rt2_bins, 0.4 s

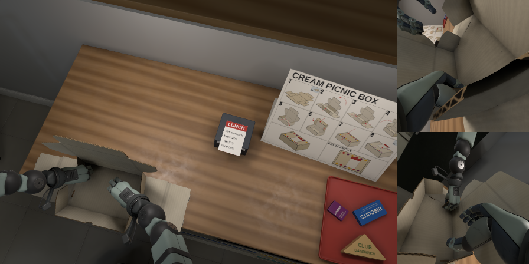R 503 -39 984, 8 28 -96, 41 87 29, 50, tips 13 8 104, 18 70 105, 3 71 105, -10 71 102. L 543 136 875, 29 14 -95, -47 88 -1, 0, tips 12 -31 104, 17 -40 104, 3 -41 103, -10 -41 101. Base. Camera 406 -318 1952, 35 11 -93, 30 -95 0

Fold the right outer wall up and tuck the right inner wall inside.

0 116 72 127 205 133 86 95 128 128 128 128 128 128 128 128 128 128 128 128 128 127 128 128 128 128 255 128 128 128 128 128 128 128 128 128 128 128 128 128 128 128
